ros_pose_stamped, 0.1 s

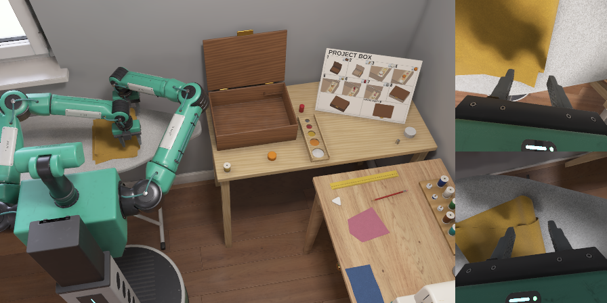R 624 -174 932, 0 -1 -100, 0 -100 1, 58. L 441 -172 933, 0 -1 -100, 1 -100 1, 58. Base. Camera -728 -446 2430, 57 -7 -82, -15 -99 -3
right_pose: {position: {x: 0.6238, y: -0.1742, z: 0.9324}, orientation: {x: 1.000, y: 0.001, z: 0.001, w: 0.005}}
right_gripper: {position: 0.0579}
left_pose: {position: {x: 0.4413, y: -0.1719, z: 0.9335}, orientation: {x: 1.000, y: 0.004, z: 0.001, w: 0.004}}
left_gripper: {position: 0.0581}
base: {forward: 0.0000, left: 0.0000, turn_left: 0.000}

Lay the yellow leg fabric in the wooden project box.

right_pose: {position: {x: 0.6242, y: -0.1719, z: 0.9114}, orientation: {x: 1.000, y: 0.001, z: 0.001, w: 0.005}}
left_pose: {position: {x: 0.4408, y: -0.1768, z: 0.9126}, orientation: {x: 1.000, y: 0.004, z: 0.001, w: 0.004}}
base: {forward: 0.0001, left: -0.0001, turn_left: 0.000}
